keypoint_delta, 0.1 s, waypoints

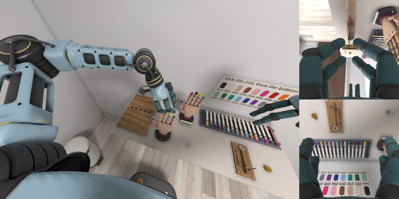R 430 301 160, 0 100 0, -94 0 33, 112, tips 19 -66 131, 19 66 131, -19 66 131, -19 -66 131. L 86 344 253, 46 87 -19, 35 2 94, 12, tips 18 14 131, 19 -14 131, -19 -13 131, -19 13 131. Base. Camera 617, 0 75 66, 100 0 0

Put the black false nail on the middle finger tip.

R499500500501499500501500500 L488456469477513533488513521t500500500i500499500m500500500r500500500 B500500500
